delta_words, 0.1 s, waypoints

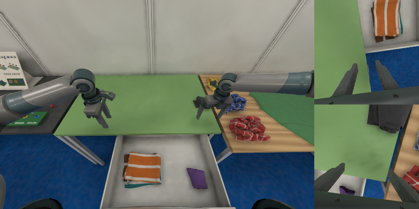R 318 583 421, 0 100 0, 100 0 6, 124. L -263 514 342, 0 100 1, 1 1 -100, 51. Base. Head 0 48. Camera 1467, 0 75 67, 100 0 0

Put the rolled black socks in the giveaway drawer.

R right 13 up 21 away 57 tipaway 0 L right 0 cw 1 B500500500 E501500
